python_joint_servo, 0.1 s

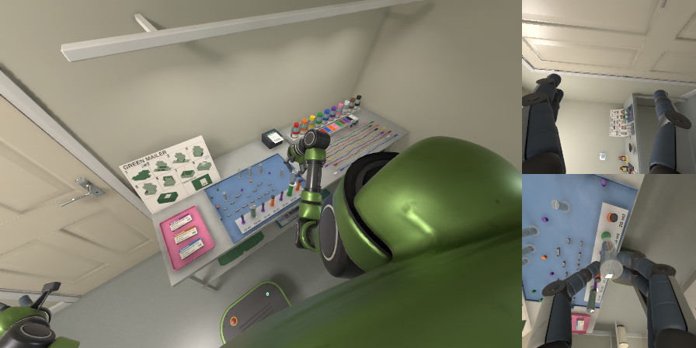R joints 40 14 113 32 -105 134, 458 -475 236, -6 -2 -100, -93 -35 6, 20, tips 0 -18 144, 12 19 146, -12 20 146. L joints 34 -12 143 0 -80 0, 467 482 388, 83 56 0, 0 0 -100, 126, tips 0 75 145, 12 -74 147, -12 -74 147. Torso joints 750. Base. Head -33 52. Camera 96 -42 899, 52 -34 -78, -55 -84 0
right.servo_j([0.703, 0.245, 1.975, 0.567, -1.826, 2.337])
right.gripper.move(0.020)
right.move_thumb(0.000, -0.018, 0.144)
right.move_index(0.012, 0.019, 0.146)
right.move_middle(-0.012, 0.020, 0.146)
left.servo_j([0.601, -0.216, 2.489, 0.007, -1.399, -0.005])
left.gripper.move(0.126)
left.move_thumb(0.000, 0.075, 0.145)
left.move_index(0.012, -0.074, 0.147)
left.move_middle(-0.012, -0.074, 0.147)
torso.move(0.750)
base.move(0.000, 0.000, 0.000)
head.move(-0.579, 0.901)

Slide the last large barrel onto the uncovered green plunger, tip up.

right.servo_j([0.703, 0.227, 1.954, 0.562, -1.793, 2.316])
right.gripper.move(0.006)
right.move_thumb(0.000, 0.007, 0.131)
right.move_index(0.012, -0.004, 0.136)
right.move_middle(-0.012, -0.003, 0.136)
